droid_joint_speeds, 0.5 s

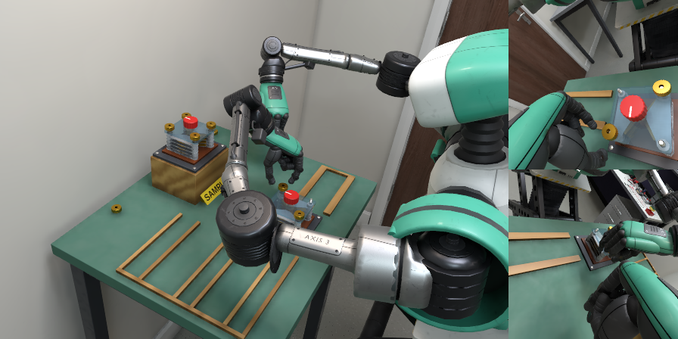R joints 107 44 -90 72 129 -99 -95, 535 -202 102, 1 1 -100, -61 79 0, 0, tips 21 44 80, 18 48 125, 6 44 74, -10 40 66, -23 39 60. L joints 94 12 -73 77 114 -93 -74, 447 -70 81, -1 1 -100, 78 63 0, 18, tips 14 -23 124, 15 -69 126, 6 -43 74, -10 -40 66, -21 -39 60. Torso joints 165. Base. Camera 127 748 709, 36 -74 -57, -87 -48 8

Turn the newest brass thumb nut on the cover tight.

[0.00, 0.00, 0.00, -0.01, 0.00, 0.00, -0.01, 1.00, 0.000, 0.000, 0.000, 0.000, 0.000, 0.000, 0.000, 0.000, 0.000, 0.000, 0.000, 0.000, 0.000, 0.000, 0.000, -0.05, 0.30, 0.02, 0.39, 0.04, 0.03, 0.09, 0.83, 0.005, 0.001, 0.001, 0.000, 0.000, 0.000, 0.000, 0.000, 0.000, 0.000, 0.000, 0.000, 0.000, 0.000, 0.000, 0.000, 0.000, -0.001, -0.001]
